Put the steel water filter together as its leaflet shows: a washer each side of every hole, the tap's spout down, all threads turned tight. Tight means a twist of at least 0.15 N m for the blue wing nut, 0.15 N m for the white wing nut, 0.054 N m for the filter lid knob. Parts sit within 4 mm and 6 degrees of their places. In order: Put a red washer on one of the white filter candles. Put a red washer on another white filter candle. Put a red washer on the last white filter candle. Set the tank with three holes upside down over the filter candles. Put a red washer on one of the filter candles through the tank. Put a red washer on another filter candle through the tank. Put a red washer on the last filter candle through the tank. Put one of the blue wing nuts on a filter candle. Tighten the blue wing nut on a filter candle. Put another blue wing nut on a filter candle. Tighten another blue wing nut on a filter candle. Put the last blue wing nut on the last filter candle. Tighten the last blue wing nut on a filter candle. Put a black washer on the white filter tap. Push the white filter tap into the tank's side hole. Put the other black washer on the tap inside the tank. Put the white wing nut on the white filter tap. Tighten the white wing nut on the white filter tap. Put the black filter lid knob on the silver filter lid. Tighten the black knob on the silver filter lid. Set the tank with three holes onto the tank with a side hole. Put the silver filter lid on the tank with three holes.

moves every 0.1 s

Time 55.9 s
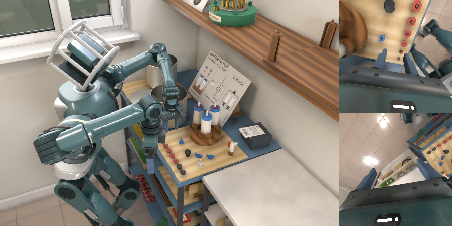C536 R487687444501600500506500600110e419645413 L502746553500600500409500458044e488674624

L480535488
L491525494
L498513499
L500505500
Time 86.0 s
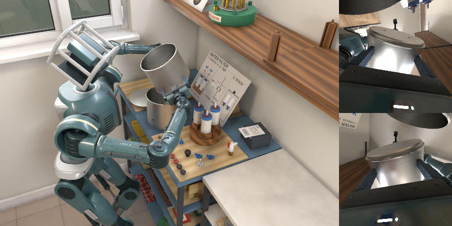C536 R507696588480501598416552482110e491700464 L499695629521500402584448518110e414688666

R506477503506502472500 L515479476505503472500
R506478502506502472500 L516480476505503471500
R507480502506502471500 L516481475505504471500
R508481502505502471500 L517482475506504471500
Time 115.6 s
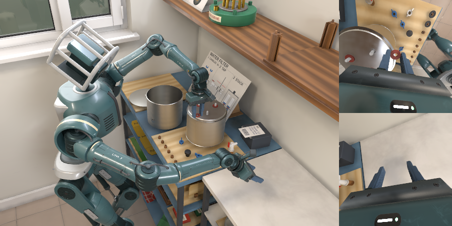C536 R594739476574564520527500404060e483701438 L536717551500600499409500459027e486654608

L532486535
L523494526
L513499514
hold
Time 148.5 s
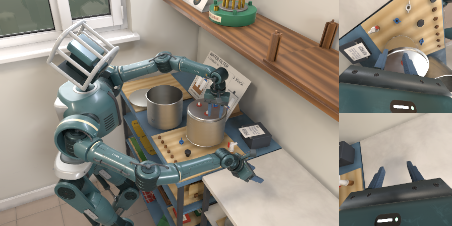C536 R594739476574564520527500404060e483701438 L554718546500600500402500522040e496671592

L494516464500455499500
L495521470500455499500
L497529478499455499500
L498535484499455500500e502511489
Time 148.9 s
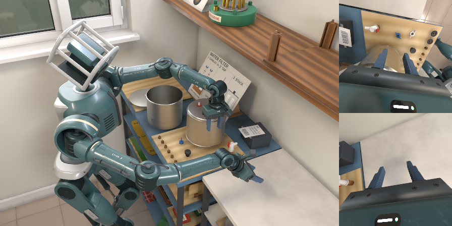C536 R594739476574564520527500404060e483701438 L552725533500600501406500466043e497674583

L498542491500455500500
L499546495500455499500
L499550499500457499500
L500548501500461499500
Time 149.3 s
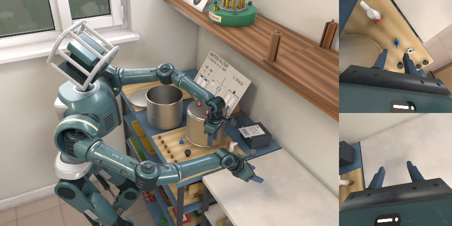C536 R594739476574564520527500404060e483701438 L552746530500600500453500412043e498681581

L499538500500475500500
L500526500500489500500
L500513500
hold
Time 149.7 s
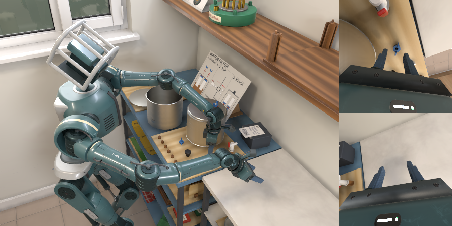C536 R594739476574564520527500404060e483701438 L552758530500600500474500403043e499687580

hold
hold
L500506500
L500512499500501500496
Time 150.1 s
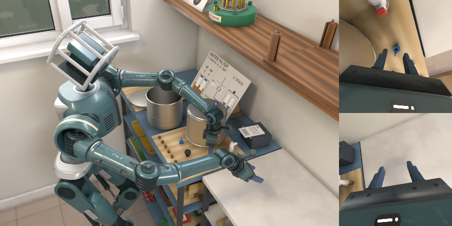C536 R594739476574564520527500404060e483701438 L552759530500600500474500403043e499688580

L500519498
L500521498500501499497
L500518499
L500511500500500500474
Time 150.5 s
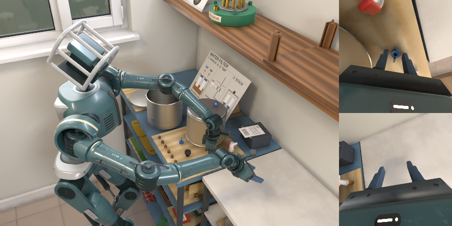C536 R594739476574564520527500404060e483701438 L552767529500600500473500404034e499692579

L500505500
hold
hold
L500499500
L500493498
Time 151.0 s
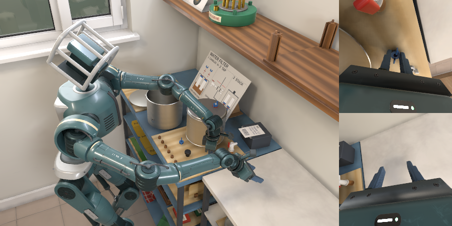C536 R594739476574564520527500404060e483701438 L552768529500600500473500404023e499693579

L501484497499499500500
L501467496499493500500
L501453497500486500500
L501444498500482500500
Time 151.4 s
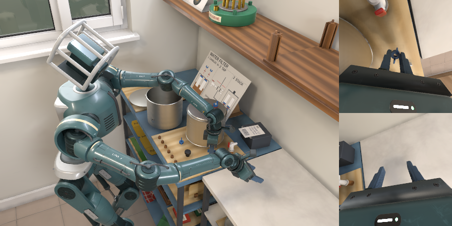C536 R594739476574564520527500404060e483701438 L552755528500600500483500401023e498686579

L499442500500479500500
L498442505500477500500
L497443511500476500500
L494448522500474500500e493466519
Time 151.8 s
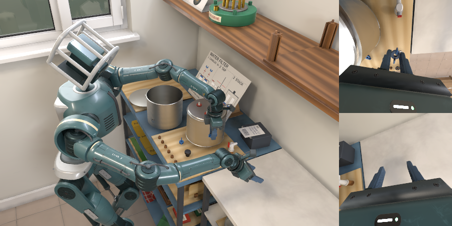C536 R594739476574564520527500404060e483701438 L551731530501600500515499401023e496673582

L491455533500473501500e490467531
L487466544500473501500e489471542
L485477550500474500500e486476549
L484485553500476500500e483481551
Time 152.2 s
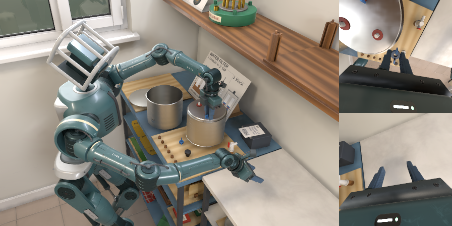C536 R594739476574564520527500404060e483701438 L546716547501600500551499414023e491660599

L484490556500478501500
L483493556500479501500
L484495554500480500500
L488498541501484500500
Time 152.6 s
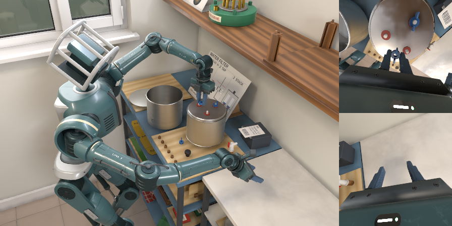C536 R594739476574564520527500404060e483701438 L539712570501600499576499434023e482656620

L492501526501490501500
L497503512501495501500
L499501504
hold
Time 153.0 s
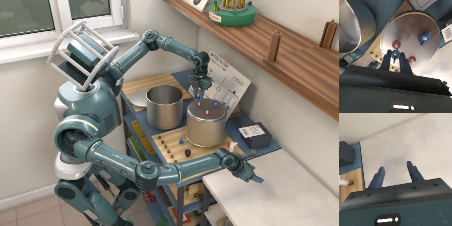C536 R594739476574564520527500404060e482701438 L537713577500600500582500442023e480656625

hold
L502504502
L504508504
L504513505
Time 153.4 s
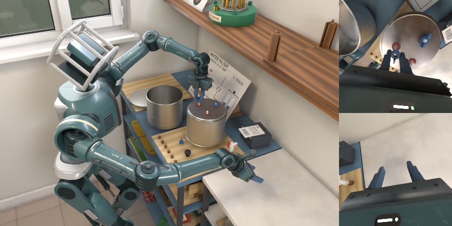C536 R594739476574564520527500404060e483701438 L538715578500600500582500442023e480657625

L503514504
L502514503
L501511501
L500507500
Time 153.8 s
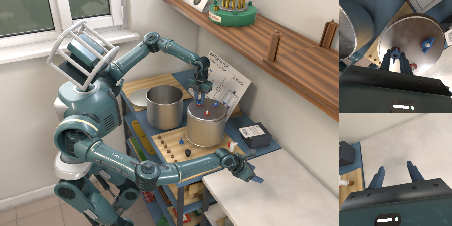C536 R594739476574564520527500404060e483701438 L539720579500600500581500442023e481659626

L500505500
hold
hold
hold
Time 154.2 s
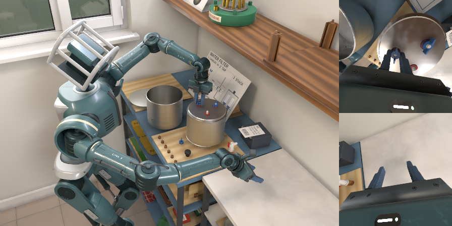C536 R594739476574564520527500404060e483701438 L539721579500600500582500442023e481660626

L500500500500523500500
L500500500500546500500e501504503
L499500500500557500500
L499500500500558500500
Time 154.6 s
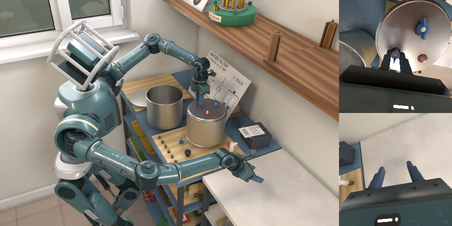C536 R594739476574564520527500404060e483701438 L539721579500600500541500409023e481661627

L499500500500557501500
L500500500500557501500
L500500500500557501500e501506502
L499500500500557500500
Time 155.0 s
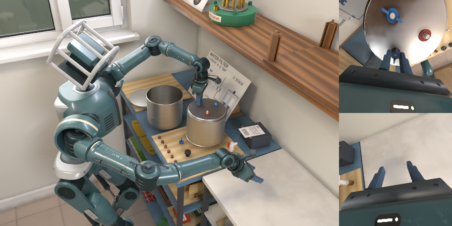C536 R594739476574564520527500404060e483701438 L539721579500600500461500408023e482665629

L499500500500558501500
L500500500500558501500
L500500500500557501500
L500500500500557501500e500505502
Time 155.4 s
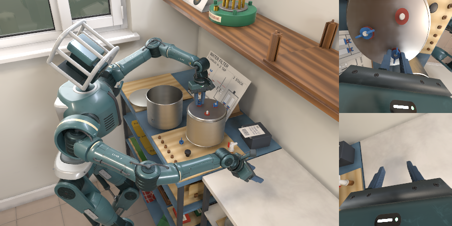C536 R594739476574564520527500404060e483701438 L539721579501600500403501477023e483668630

L499500500500558501500
L499500500500558501500
L499500500500557501500
L500500500500557501500e501505501
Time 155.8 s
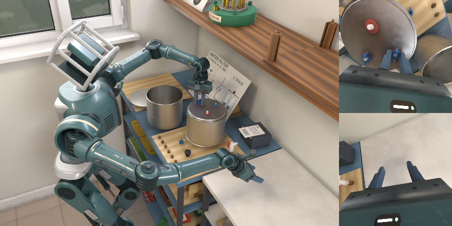C536 R594739476574564520527500404060e483701438 L539721579501600499417501556023e483671631

L500500500500558501500
L500500500501558501500
L500500500501558501500
L500500500500557501500e500501500
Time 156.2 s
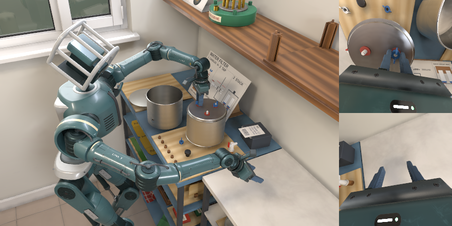C536 R594739476574564520527500404060e483701438 L539721579500600499476501597023e484673631

L500500500500557501500
L500500500501554500500
L500500500501535500500
hold
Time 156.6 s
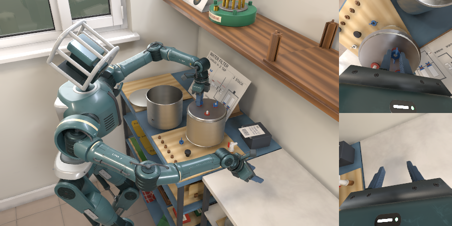C536 R594739476574564520527500404060e483701438 L539721579500600499546500589023e484674631

L500500501501502500500
hold
hold
L500500500500500500523
hold
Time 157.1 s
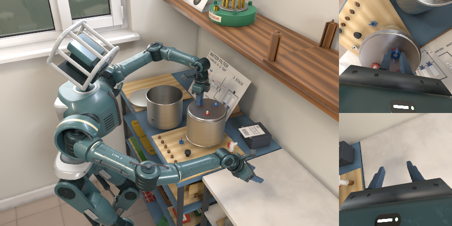C536 R594739476574564520527500404060e483701438 L539721579500600499546501589028e484674631

hold
hold
hold
hold
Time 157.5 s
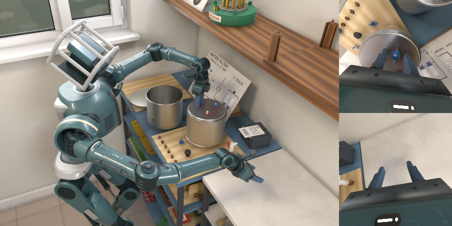C536 R594739476574564520527500404060e483701438 L539721579500600500546500589046e484674631

L500500500500496500500
L500500500500476500500
L500500500500453499500
L500500500500441499500e498494500
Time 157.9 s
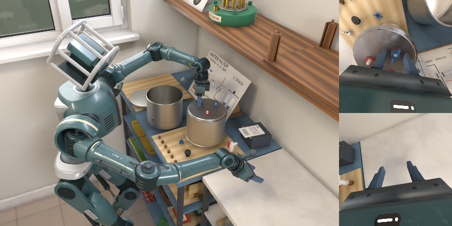C536 R594739476574564520527500404060e483701438 L539721579500600500514500599046e484674631

L499500501500439500500
L499499500500438500500
L500500500500438500500e498493499
L500500500500438499500
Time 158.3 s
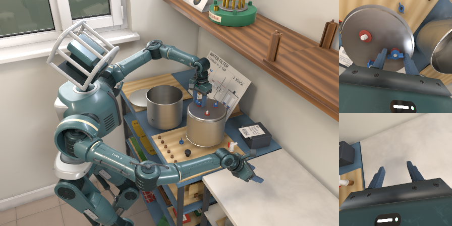C536 R594739476574564520527500404060e483701438 L539721579500600500424500565046e484671630

L500499500500438499500
L500500500500439500500
L500500500500438500500e498492498
L500500500500438499500
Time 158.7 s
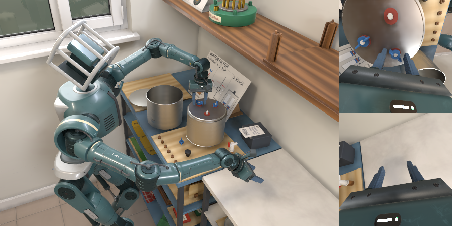C536 R594739476574564520527500404060e483701438 L539721579500600500402500482046e483669630

L500499500500439499500
L500500500500439499500
L500500500499438500500e498492498
L500500499499438500500
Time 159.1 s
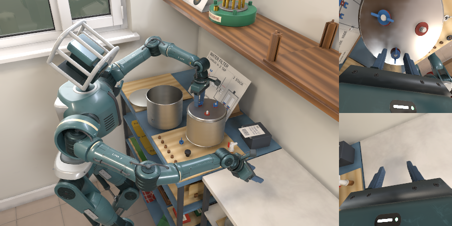C536 R594739476574564520527500404060e483701438 L539721579500600499452500412046e482666629

L500499500500439500500
L500500500500439500500
L500500500500438499500e498490496
L500500500500438500500
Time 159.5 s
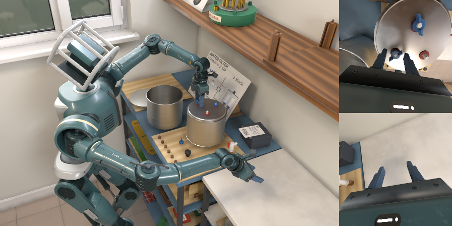C536 R594739476574564520527500404060e483701438 L539721579500600499528499404046e481662628

L500500500500438500500
L500500500500439500500
L500500500501439500500e497489494
L500500500500439500500e499494497
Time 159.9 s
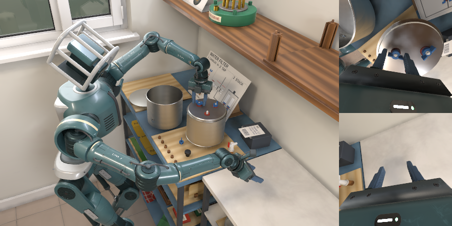C536 R594739476574564520527500404060e483701438 L539721579500600500596500471046e481659626

L500500500500438499500
L499500500500438500500
L500499500500442500500
L501500500500463500500
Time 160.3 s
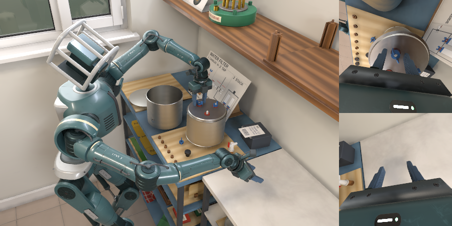C536 R594739476574564520527500404060e483701438 L539721579500600500585500552046e480656625

L500500500
L500500500500498500500
L500500500
L500500500500500500467
hold
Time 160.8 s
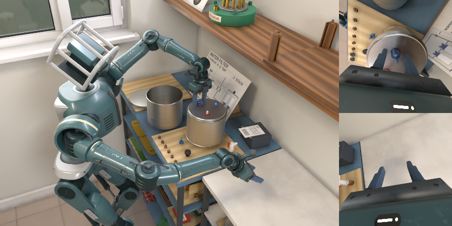C536 R594739476574564520527500404060e483701438 L539721579500600500582500557045e480656624

hold
hold
hold
hold
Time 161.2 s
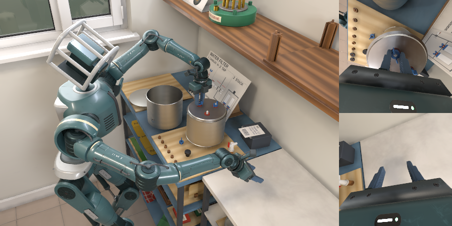C536 R594739476574564520527500404060e483701438 L539721579500600500582500557022e480656625

L500500500500504500500
L500500500500525500500
L500500500500547500500
L500500500500559500500
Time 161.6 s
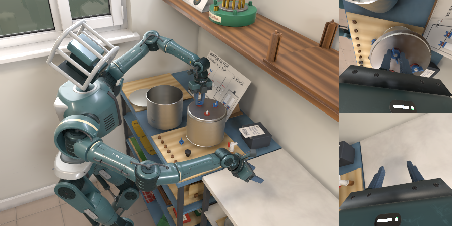C536 R594739476574564520527500404060e483701438 L539721579500600500597500526022e480658626

L500500500500562500500
L500500500500562500500
L500500500500561501500
L500500500500561501500e502507502
